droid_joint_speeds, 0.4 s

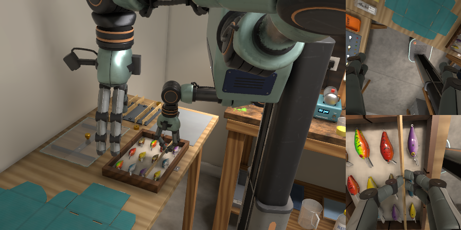R joints -36 -2 124 -2 -88 -162, 228 -231 52, 2 -1 -100, -94 34 -2, 0, tips 0 -7 145, 12 7 146, -12 7 146. L joints 11 117 140 -63 78 -46, 313 328 460, 0 0 -100, 0 -100 0, 126, tips 0 75 145, 12 -74 147, -12 -74 147. Torso joints 934. Base. Camera 212 856 763, 0 -89 -46, -100 -3 7

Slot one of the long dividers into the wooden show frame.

[0.24, 0.14, -0.16, 0.23, -0.34, 0.08, 1.00, 0.000, 0.000, 0.000, 0.000, 0.000, 0.000, 0.000, 0.000, 0.000, 0.03, -0.07, 0.00, -0.03, 0.07, 0.03, 0.00, 0.000, 0.000, 0.000, 0.000, 0.000, 0.000, 0.000, 0.000, 0.000, 0.000, 0.000, 0.000, 0.000]
